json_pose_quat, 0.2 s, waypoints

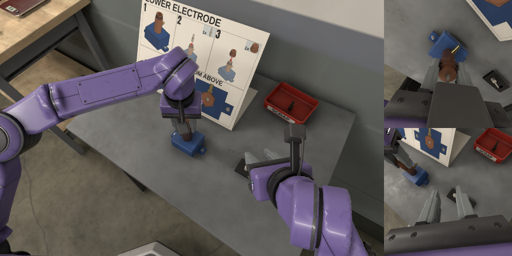R 513 -198 182, 56 41 -72, 59 -81 0, 31. L 555 10 107, 0 0 -100, 39 -92 0, 34. Base. Camera 293 -186 636, 43 29 -86, 46 -89 -7
{"right": {"position": [0.513, -0.198, 0.182], "rotation": [0.118, -0.881, -0.288, -0.356], "gripper": 0.031}, "left": {"position": [0.555, 0.010, 0.107], "rotation": [0.000, 0.980, 0.197, -0.001], "gripper": 0.034}, "base": [0.000, 0.000, 0.000]}

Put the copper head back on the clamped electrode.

{"left": {"position": [0.555, 0.011, 0.105], "gripper": 0.046}}
